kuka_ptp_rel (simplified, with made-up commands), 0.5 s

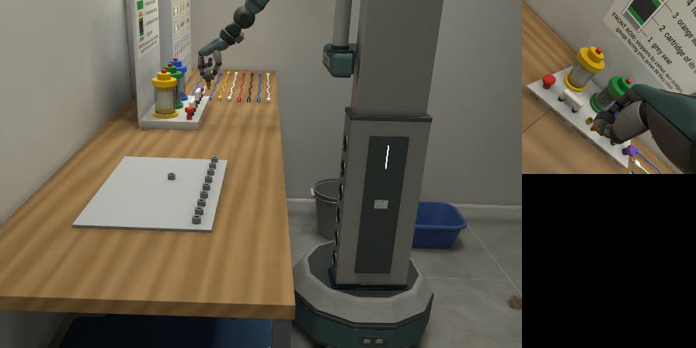R joints -89 39 103 -2 0, 60 612 148, 0 4 -100, 2 100 4, 3, tips 17 35 124, 17 61 125, 7 45 63. Torso joints 727. Base. Camera -1811 469 518, 93 -3 -37, -2 -100 3

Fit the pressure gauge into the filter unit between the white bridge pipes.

PTP_REL {A1 -0.02, A2 3.45, A3 -2.22, A4 -1.60, A5 -0.16}
GRIP(0.0)
SET_base({forward 0.0, left 0.0, turn_left -0.05})
